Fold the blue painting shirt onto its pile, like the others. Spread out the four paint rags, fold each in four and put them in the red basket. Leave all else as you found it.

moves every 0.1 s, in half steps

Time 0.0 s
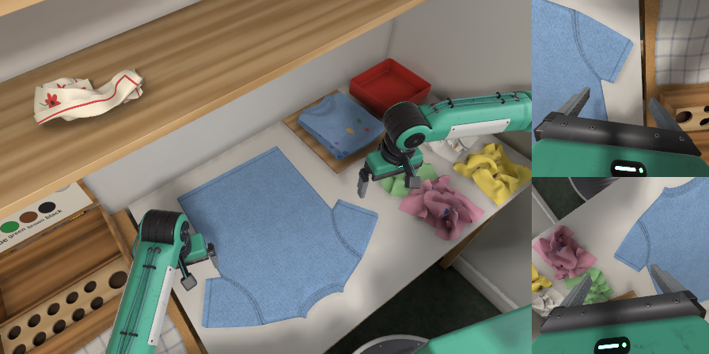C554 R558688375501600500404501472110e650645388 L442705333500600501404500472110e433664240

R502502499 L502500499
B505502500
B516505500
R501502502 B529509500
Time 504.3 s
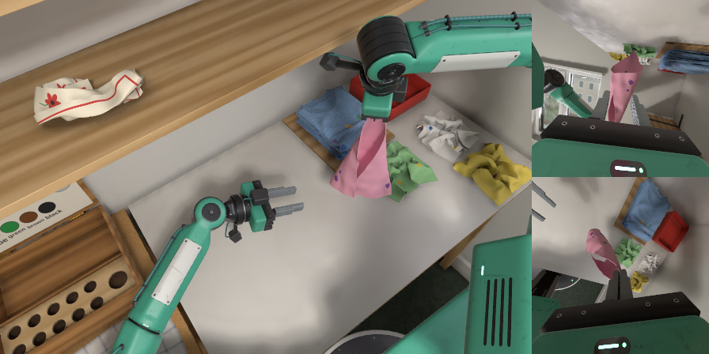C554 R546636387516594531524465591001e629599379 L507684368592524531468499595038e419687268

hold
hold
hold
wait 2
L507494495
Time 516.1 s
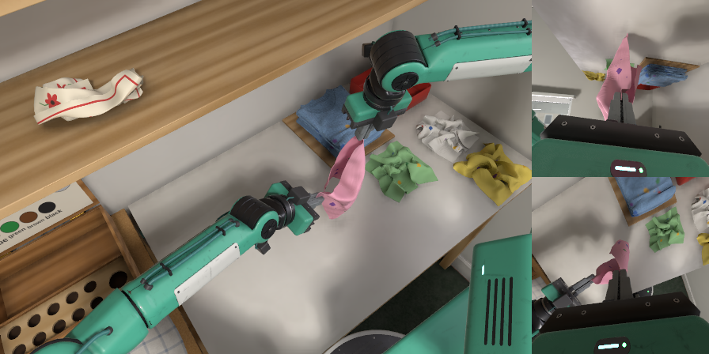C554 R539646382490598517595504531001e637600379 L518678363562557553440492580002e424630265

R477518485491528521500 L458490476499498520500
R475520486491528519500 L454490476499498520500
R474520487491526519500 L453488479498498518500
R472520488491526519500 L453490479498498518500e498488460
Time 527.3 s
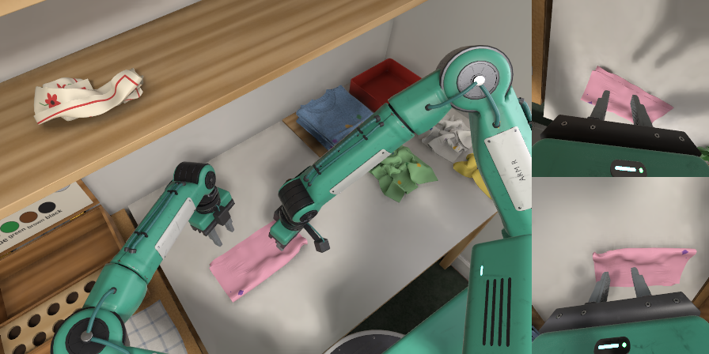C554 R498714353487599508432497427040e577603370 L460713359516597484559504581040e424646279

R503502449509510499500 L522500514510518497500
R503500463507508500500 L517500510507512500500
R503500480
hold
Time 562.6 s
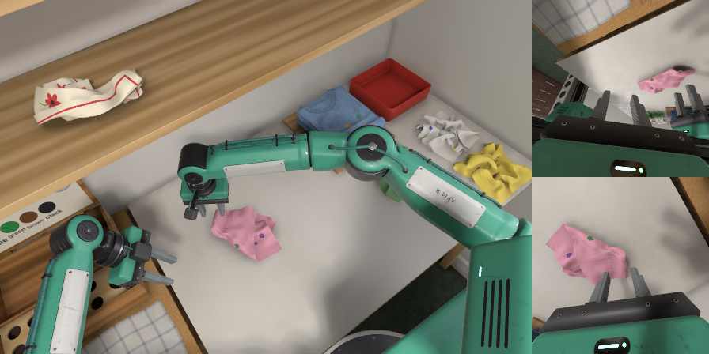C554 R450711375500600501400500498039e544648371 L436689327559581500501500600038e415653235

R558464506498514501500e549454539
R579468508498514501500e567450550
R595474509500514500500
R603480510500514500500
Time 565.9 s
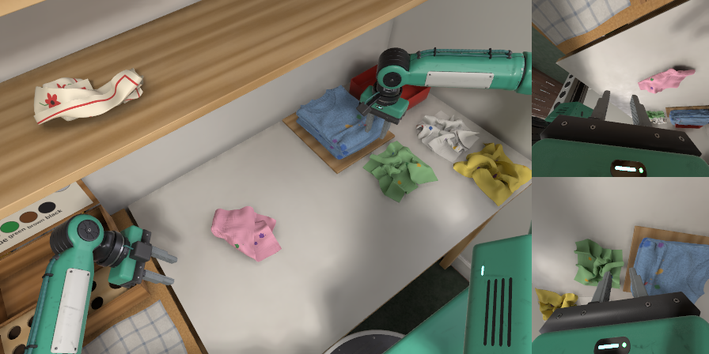C554 R563693425499600500421500561033e654632395 L436689327559581500501500600038e415653234

R577504568500514497500
R576506569502514499500
R574506570500516500500e524512493
R572508571500516500500e518508495
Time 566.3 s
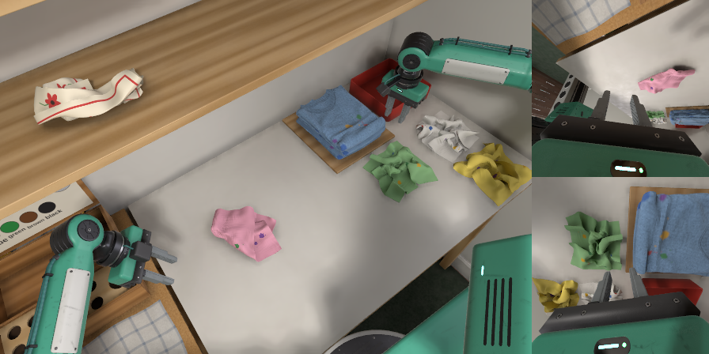C554 R581694442500600499429500570033e662637393 L436689327559581500501500600038e415654235

R567506570502516499500
R564508570502514499500
R560514571502512499500
R556520573500510500497
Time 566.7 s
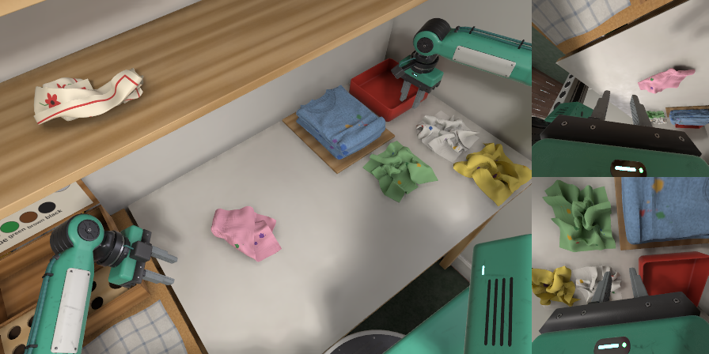C554 R595696457500600500437500577033e664640393 L436689327559581500501500600038e415653235

R550528577500508500500
R544536579502506499500
R537542579503506500500
R530544574503506500500
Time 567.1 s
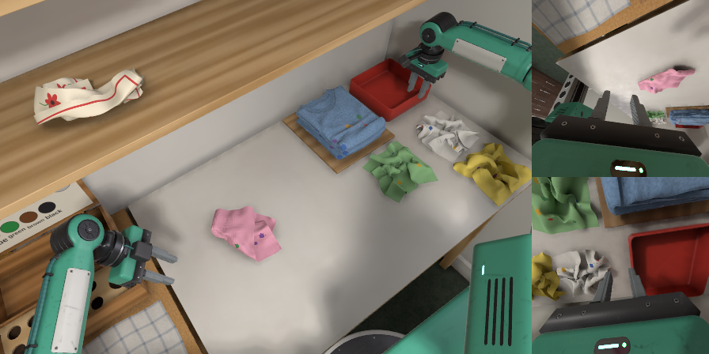C554 R605703474500600499441500581030e659645397 L436689327559581500501500600038e415653235

R523536560502506499500
R513524542
R505512521
hold
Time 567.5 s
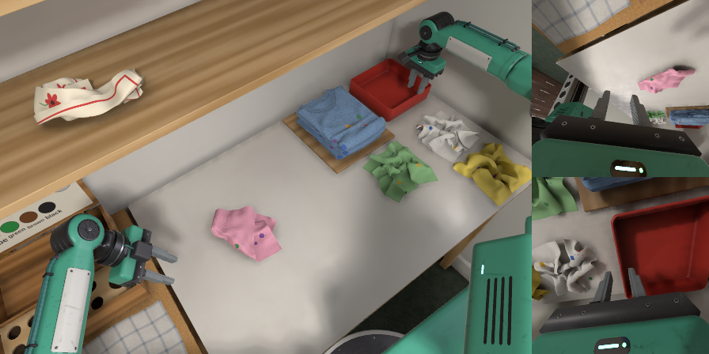C554 R609709484500600499443501582030e652648401 L436689327559581500501500600038e415653234

hold
hold
hold
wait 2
R499500496
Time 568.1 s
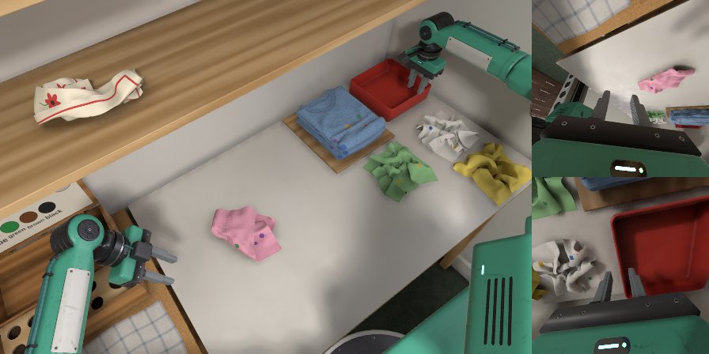C554 R608709484500600500443500582030e652648401 L436689327559581500501500600038e415653234

hold
hold
hold
R499508498
R500518497
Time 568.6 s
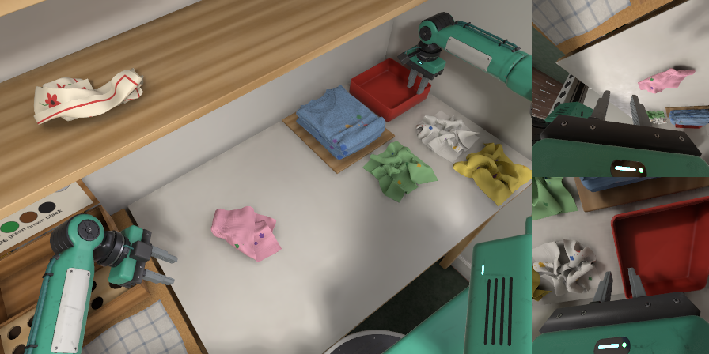C554 R608709484500600500443500582030e652648401 L436689327559581500501500600038e415653234

R500528497
R500536497e492506503
R500542497
R499544496
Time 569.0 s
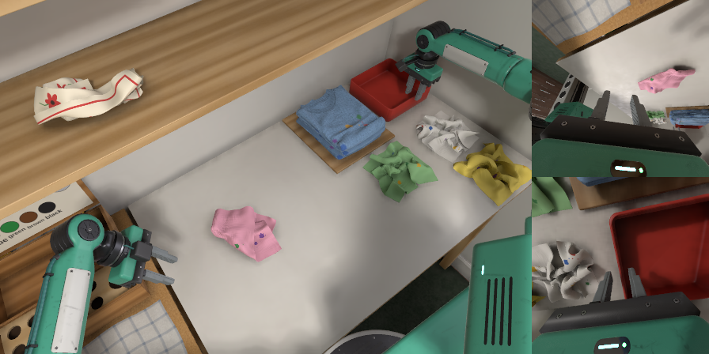C554 R608716484501600500443500582030e652650401 L436689327559581500501500600038e415653234

R499544496
R500540497501502502497
R500530497
R500522497500500500500
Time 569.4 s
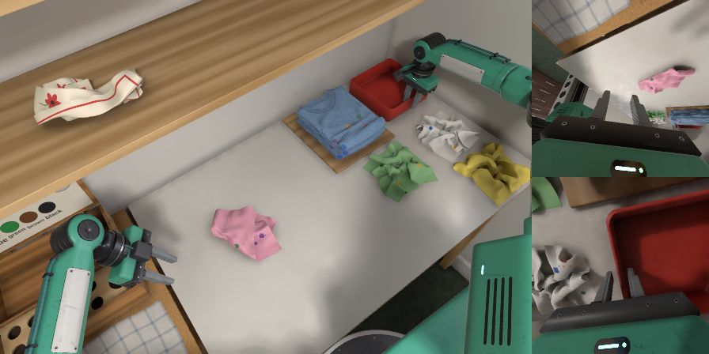C554 R608725483500600500444500583027e652654402 L436689327559581500501500600038e415653234

hold
hold
R500500497
R500502497500500500487
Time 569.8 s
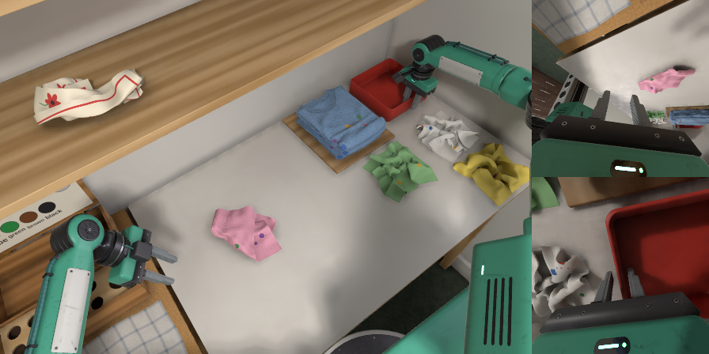C554 R608726483500600500443500582027e652654402 L436689327559581500501500600038e415653234

hold
R502500499
hold
R500500497500500500486
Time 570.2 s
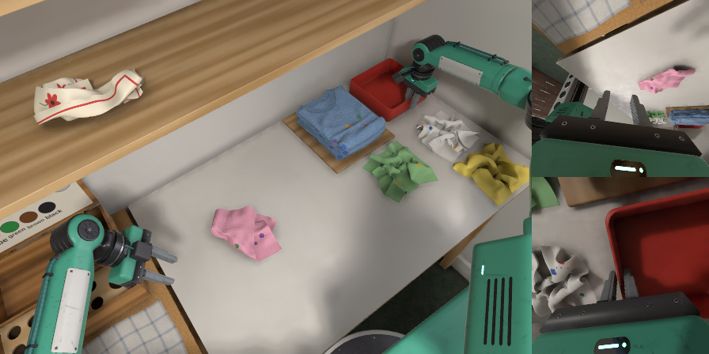C554 R608726483500600500443500582006e652655402 L436689327559581500501500600038e415653234

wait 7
R502498499
hold
R500494497
R500490497
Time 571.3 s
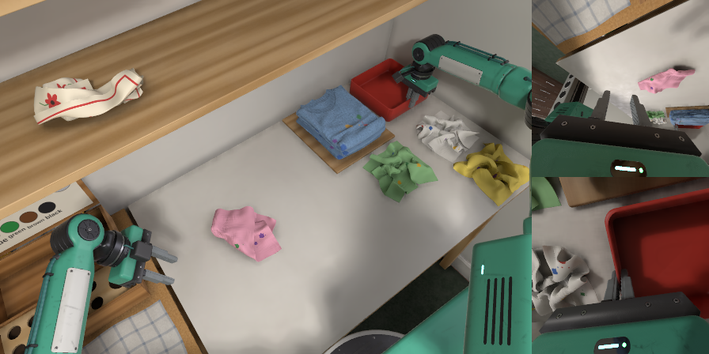C554 R608725483501600499443501582005e652654402 L436689327559581500501500600038e415653234

R500488497
R500488497
R500490497
hold
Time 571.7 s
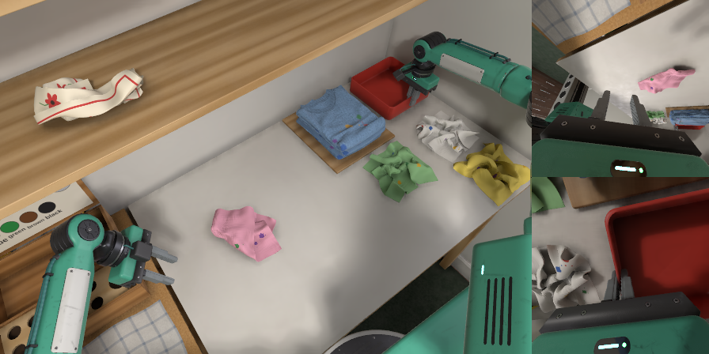C554 R608723483501600499443501582005e652654402 L436689327559581500501500600038e415653234

R502496499501500502500
hold
hold
R500500497503500500500
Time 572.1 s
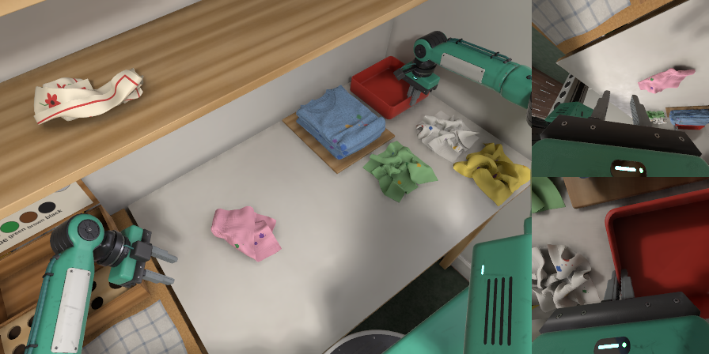C554 R608723483500600500443500582005e653654401 L436689327559581500501500600038e415653234

hold
hold
R500486497
R502468496
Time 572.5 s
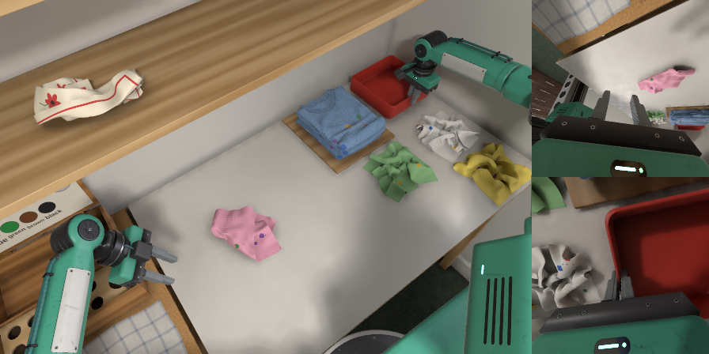C554 R608721483500600500443500582005e653653401 L436689327559581500501500600038e415653234

R504450492e499474498
R505440487
R505436479501496502500
R511440470500490500500
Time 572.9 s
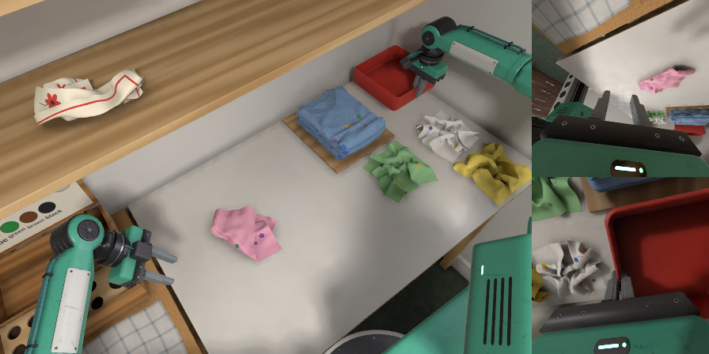C554 R609709480500600500442500581005e656648399 L436689327559581500501500600038e415653234

R515446452500484500500
R517450437501478502500
R515462431501476502500e556486468
R512474430500476500500
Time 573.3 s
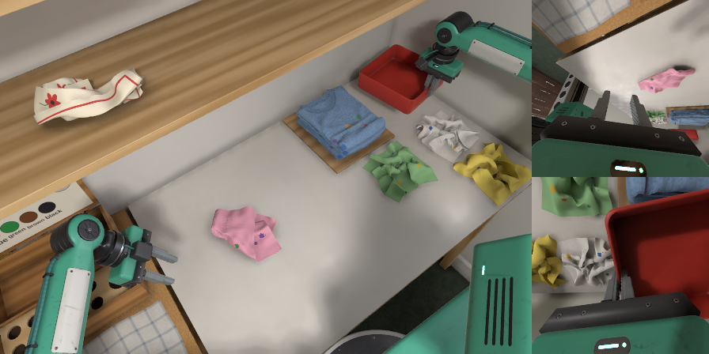C554 R613699467500600500430500571005e668645393 L436689327559581500501500600038e415653234

R505488438500476500500
R501496443500474500500
R497500443500474500500
R492498444501474502500
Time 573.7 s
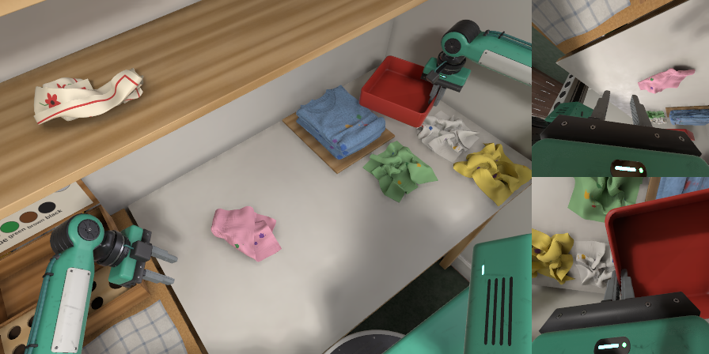C554 R613698456500600500419500558005e677646387 L436689327559581500501500600038e415653235

R491498445501474502500
R490500444500474500500
R486500446500474500500
R483498448501474502500e510496490
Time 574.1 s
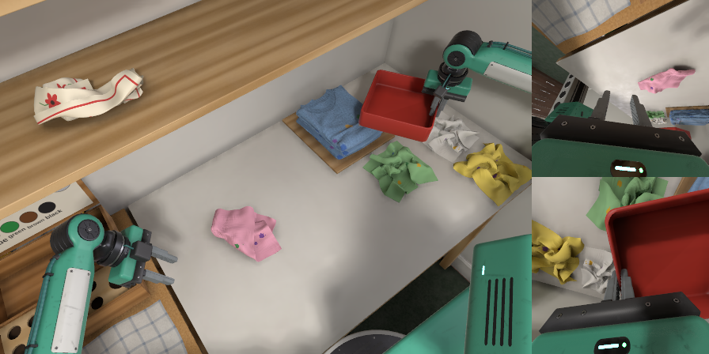C554 R610698444500600501408500539005e682649384 L436689327559581500501500600038e415653235

R479498449501474502500
R477500450498474501500
R472500454498474501500
R468500459500474500500
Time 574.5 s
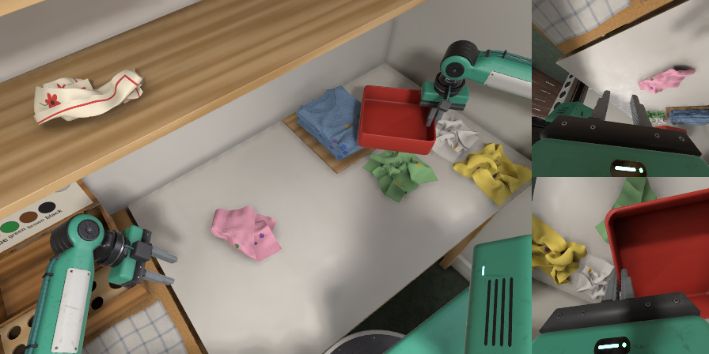C554 R604698434500600500402500520005e683648383 L436689327559581500501500600038e415653235

R462500461501474502500
R457500464501474502500
R452500463501474502500
R448500461500474500500e467476519
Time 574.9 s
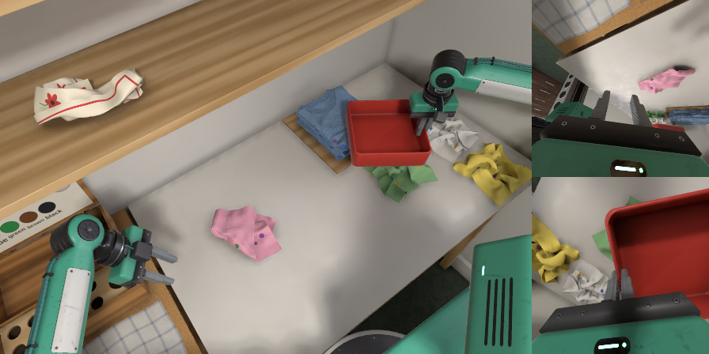C554 R594698426500600501400500500005e680647385 L436689327559581500501500600038e415653235

R443502457498474501500e462474519
R437502456500472503500e458472520
R435504453501472502500e455478522
R434504451501474502500e449478524
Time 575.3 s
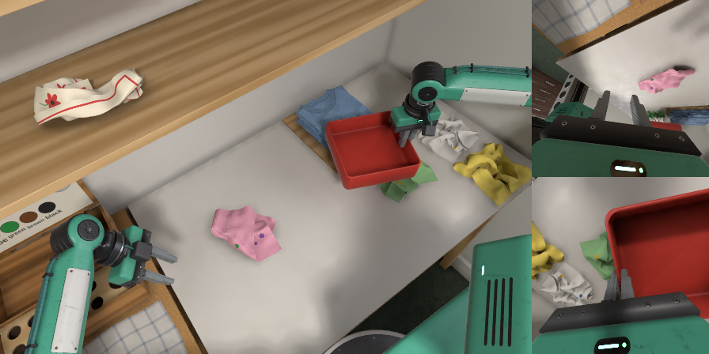C554 R581699417501600501402501480005e672641389 L436689327559581500501500600038e415653235

R435506453498474501500
R434504456498474501500
R437506456500474503500
R440506457501474502500
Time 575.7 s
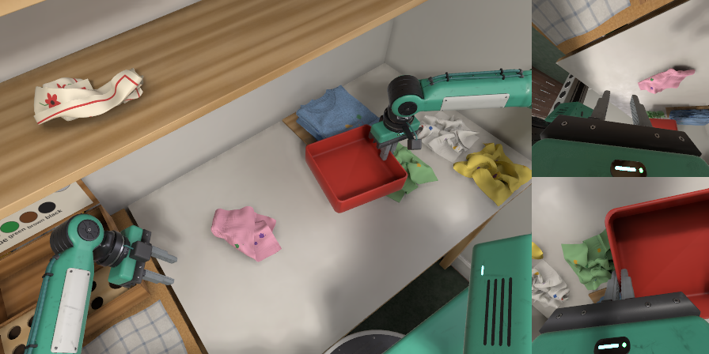C554 R566700407500600501408500461005e660638394 L436689327559581500501500600038e415653235

R445508460501474502500e446482516
R449512465498476501500e444484515
R448524468498482501500e446492516
R449538473500490503500e442502519
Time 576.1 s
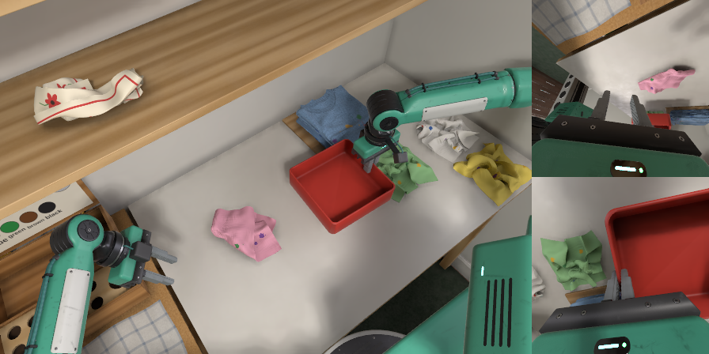C554 R555704400501600500415501447005e649635398 L436689327559581500501500600038e415653235

R455556478500492503500e445512519
R464566484500492503500e448518517
R479568491
R492562496500498500500
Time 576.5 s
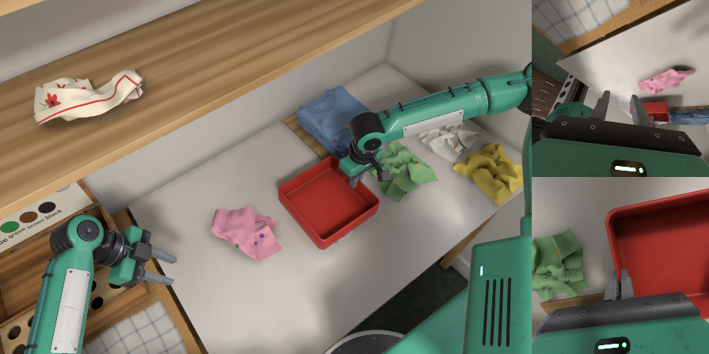C554 R548717398500600501417501444005e639638402 L436689327559581500501500600038e415653235

R500550497
R502538499
R503524498
R502514499500500503500
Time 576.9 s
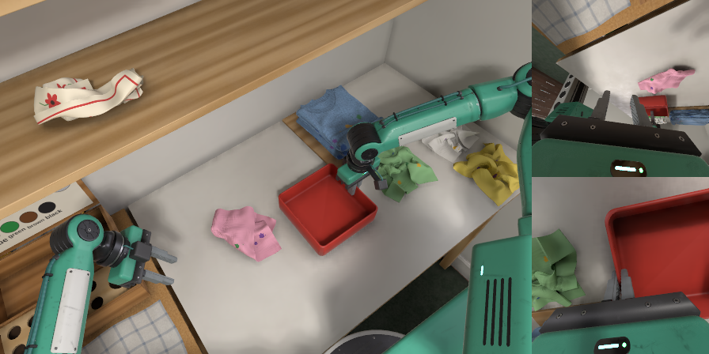C554 R548725397501600501417501444005e637642403 L436689327559581500501500600038e415653234

R502510499
R502508499498500501500
hold
R502502499
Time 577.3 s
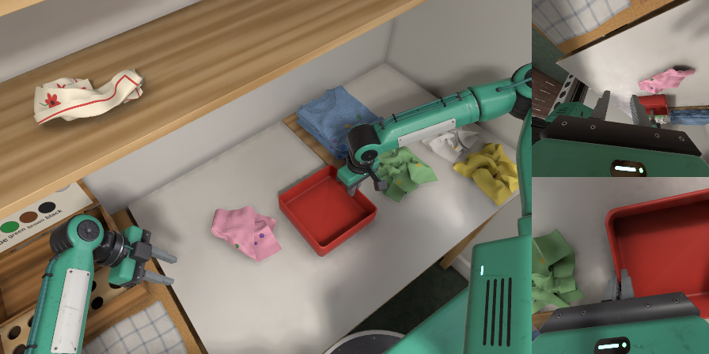C554 R548726397501600500417500444005e637643403 L436689327559581500501500600038e415653234

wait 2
R502502499500500500511
hold
R502500499
hold
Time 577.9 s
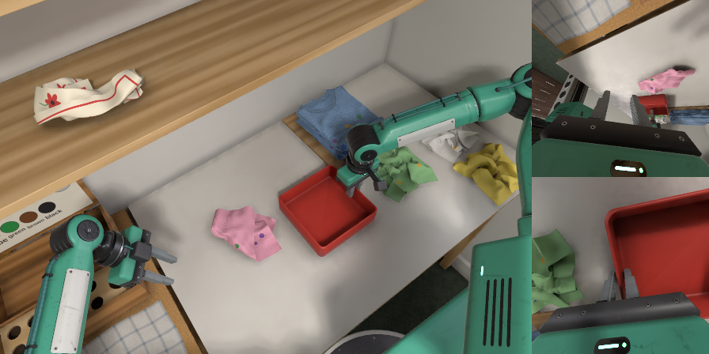C554 R548726397501600500417501444016e636643404 L436689327559581500501500600038e415653234

R503498500501500502512
R503498500
R502488499
R502472499
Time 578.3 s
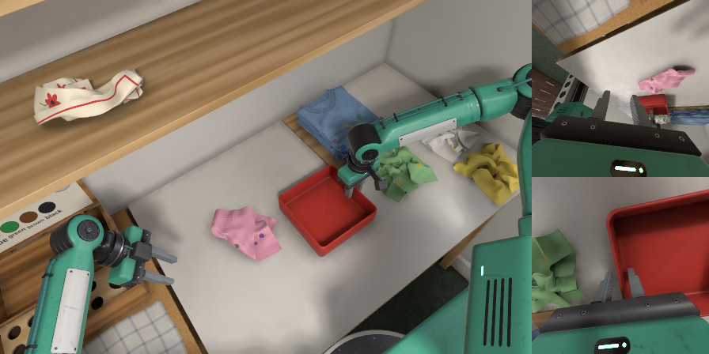C554 R548725397500600500417500444028e637643403 L436689327559581500501500600038e415653235

R502456499e504476492
R502440499e507468490
R499442496500504500503e503472490
R495460493500510500500e495480493
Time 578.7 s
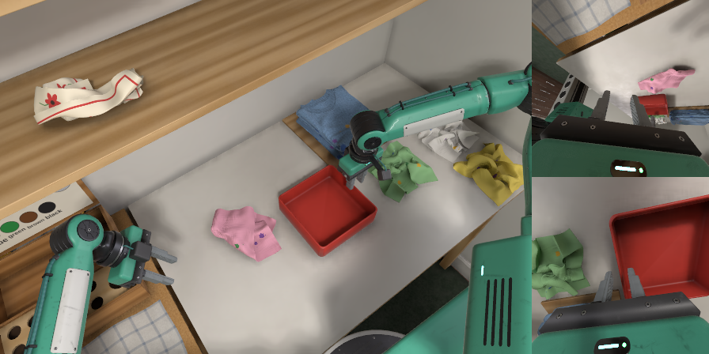C554 R547713397500600501417500445031e639637401 L436689327559581500501500600038e415653235

R484480484500518500500e479484498
R465488471500524500500e457482501
R449494455500526500500e438478502
R436496445498528501500e421478499
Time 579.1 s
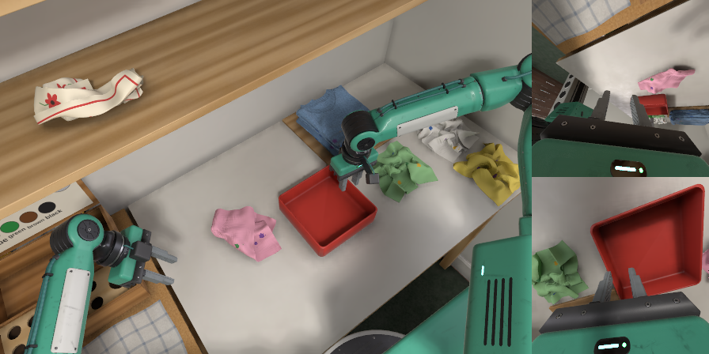C554 R540710392500600501409500458031e631633401 L436689327559581500501500600038e415653235

R428496440498528501503e412480496
R423496439500528500500e407480493
R427500442500528500500e406482488
R430502446500528500500e414486485
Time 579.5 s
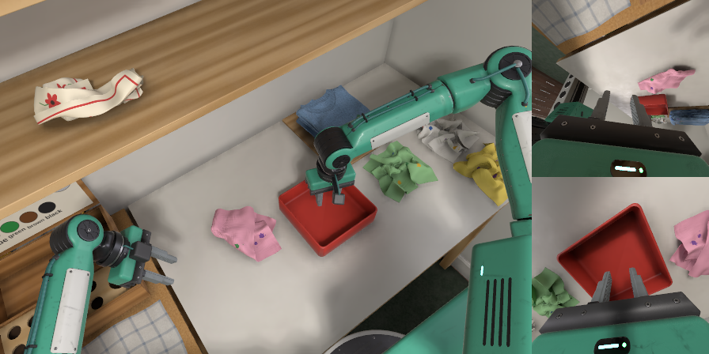C554 R526709380500600500403500476034e612629400 L436689327559581500501500600038e415653235

R437504452498528501500e422490484
R440510457498528501500
R443518457500528500500
R443524457501528502500
